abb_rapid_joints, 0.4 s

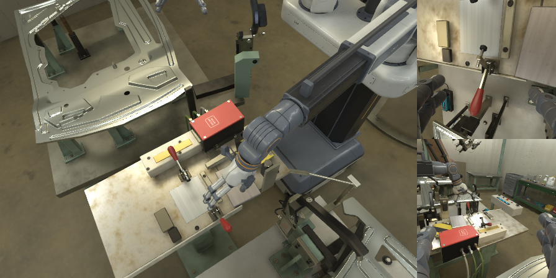R joints 36 96 86 80 -95 -5, 587 -261 336, 52 83 -18, 85 -49 19, 126, tips 0 -75 146, 12 74 147, -12 74 147. L joints 10 92 204 4 -68 -11, 765 282 122, 41 0 -91, -91 0 -41, 107, tips 0 63 145, 12 -61 147, -12 -61 147. Torso joints 715. Camera 896 520 863, -21 -49 -85, -86 51 -8
T_ROB_R: MoveAbsJ [35.8,96.2,85.8,80.4,-94.7,-5.5], vmax, fine, tool0;
T_ROB_R: g_MoveTo 126.1;
T_ROB_R: Set_thumb [0.0,-74.9,145.6];
T_ROB_R: Set_index [11.5,73.6,146.7];
T_ROB_R: Set_middle [-11.5,73.6,146.7];
T_ROB_L: MoveAbsJ [10.2,92.0,204.4,4.2,-68.1,-10.7], vmax, fine, tool0;
T_ROB_L: g_MoveTo 106.6;
T_ROB_L: Set_thumb [0.0,63.0,145.1];
T_ROB_L: Set_index [11.5,-60.6,146.9];
T_ROB_L: Set_middle [-11.5,-60.6,146.9];
Set_torso [715.0];

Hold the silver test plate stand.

T_ROB_L: MoveAbsJ [7.6,91.6,211.8,1.1,-83.7,-6.9], vmax, fine, tool0;
T_ROB_L: g_MoveTo 106.7;
T_ROB_L: Set_thumb [0.0,62.7,145.2];
T_ROB_L: Set_index [11.5,-60.9,146.8];
T_ROB_L: Set_middle [-11.5,-60.9,146.8];
